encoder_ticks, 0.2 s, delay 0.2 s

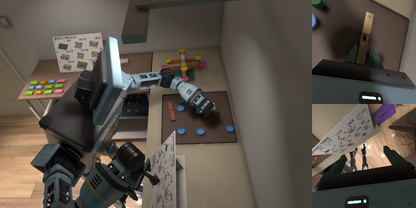R joints 143 43 -87 104 -63 106 -114, 431 -199 403, 0 0 -100, 0 -100 0, 110. L joints 76 54 -63 84 -137 106 141, 491 511 42, -15 55 -82, 90 41 11, 37. Torso joints 430. Base. Camera 727 -471 1274, -35 56 -75, 91 39 -12
3674,2532,1059,3235,1331,3252,753,110,2918,2663,1327,3003,492,3249,3648,37,430,0,0,2048

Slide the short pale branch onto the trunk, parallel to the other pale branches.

3674,2532,1059,3234,1331,3252,753,110,2914,2661,1326,2998,490,3242,3648,37,430,0,0,2048
